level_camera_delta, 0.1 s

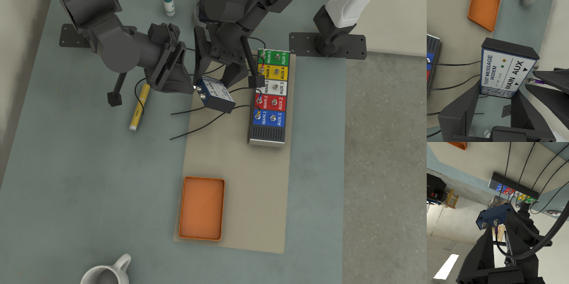R -57 718 331, 83 55 -2, -26 43 86, 27. L -14 763 350, -51 78 -35, -84 -54 4, 60. Camera 929, -1 96 29, 100 1 0

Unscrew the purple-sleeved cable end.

R499499501543528498499 L500500500500500500490
